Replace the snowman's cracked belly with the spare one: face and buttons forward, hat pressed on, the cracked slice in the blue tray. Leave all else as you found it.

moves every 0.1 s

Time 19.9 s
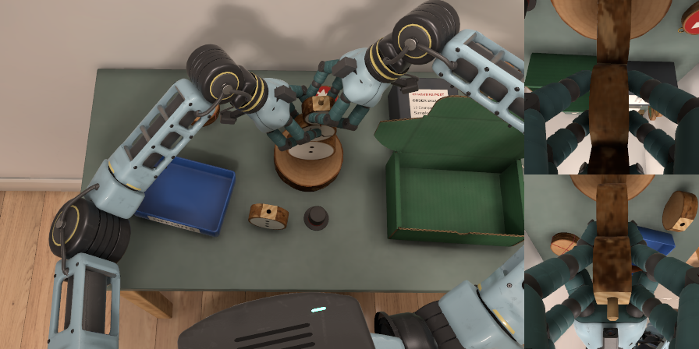C569 R523688354451587498505500400024t519481631i519521631m481521631r481478631e603642299 L517704353566575501498500600019t519516630i519481631m481482631r481517631e434694301

Rt500501500i500499500m500496500r500504500
Rt500499500m500496501r500504501
Rm500501500r500504500
Rt500512496i500482494m500485495r500514495 Lt500475489
Rt500523490i500467483m500469484r500530484
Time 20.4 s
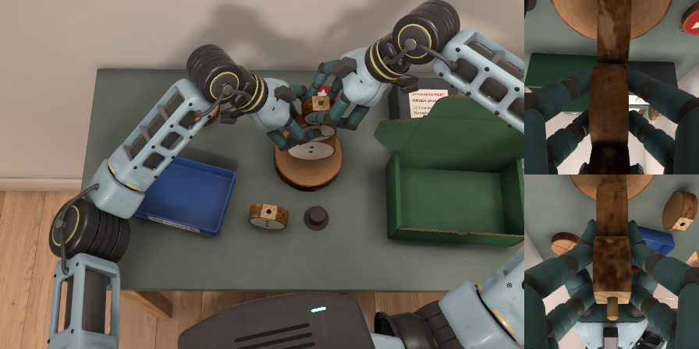C569 R523687354451587498505500400024t519480631i519521632m481521632r481481631e603642299 L517704353566575501498500600019t519516630i519481631m481482631r481517631e434694301

Rt500530484i500458473m500458473r500540474
Rt500528485m500460474
Rr500538475
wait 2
R499488498
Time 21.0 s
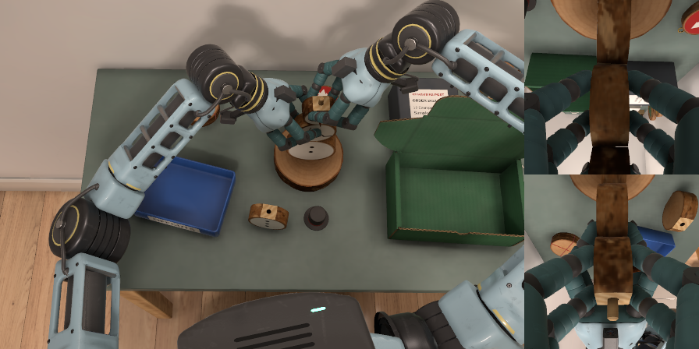C569 R523688354451587498505500400019t519483630i519518631m481518631r481483630e603642299 L517704353566575501498500600019t519516631i519481631m481482631r481517631e434694301

R499476498
R499466498
R499463498
R499462498
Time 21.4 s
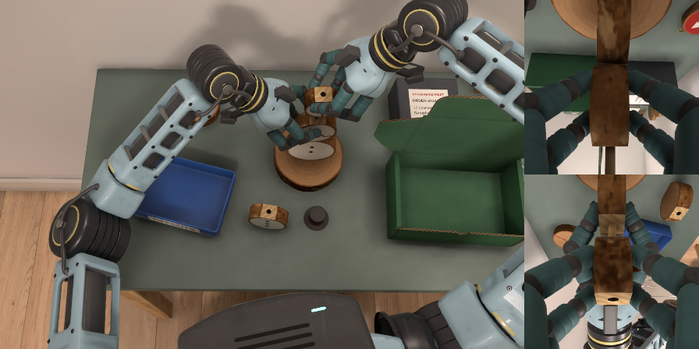C569 R523679353451587498505500400019t519483630i519518631m481518631r481483630e602639298 L517704353566575501498500600019t519516631i519481631m481482631r481517631e434694301

R501463499
R507468499500497501500
R516475500500494502500 L499497499
R530487499500491503500e512512500 L499486499
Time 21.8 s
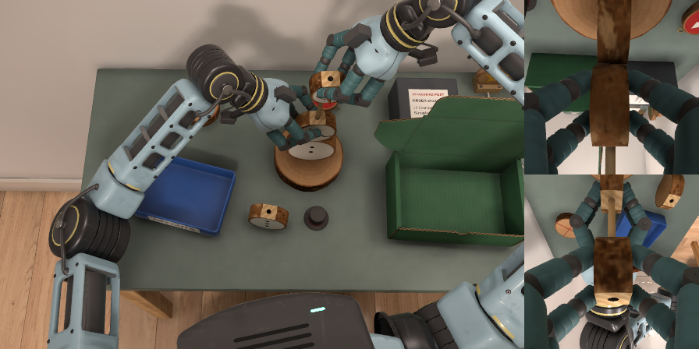C569 R525668353450587496508500400019t519483630i519519631m481518631r481483630e600637297 L517704353566575501498500600019t519516631i519481631m481482631r481517631e434693301

R541498499500489504500e519520499 L499473499
R543504497499488504500 L499462498
R537505495499488504500 L499457498
R523503495 L499455498
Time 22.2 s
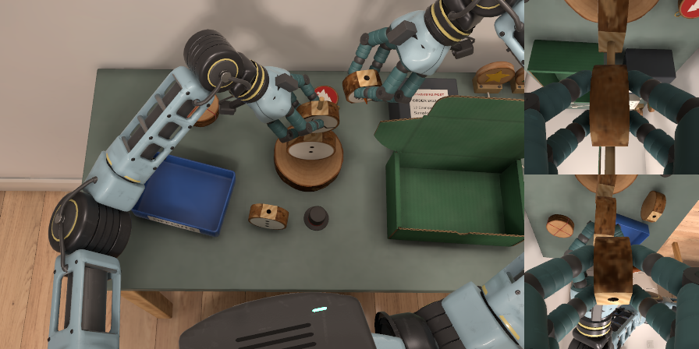C569 R537668353447584490519501402019t519483630i519519631m481518631r481483630e606643296 L517696353566575501498500600019t519516631i519481631m481482631r481517631e435688302

L499455499
R503500497500498500500 L499455498
L499455499
L499456498
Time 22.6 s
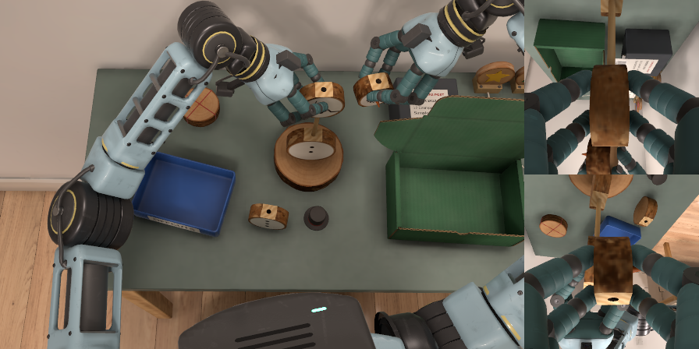C569 R541668352446583487524501403019t519483630i519519631m481518631r481483630e608644296 L517679353566575501498500600019t519516631i519481631m481482631r481517631e438678303

L498458498
Ri500458472r500537476 L489468495500502500500
L478483492500504500500
L465505488500506499500
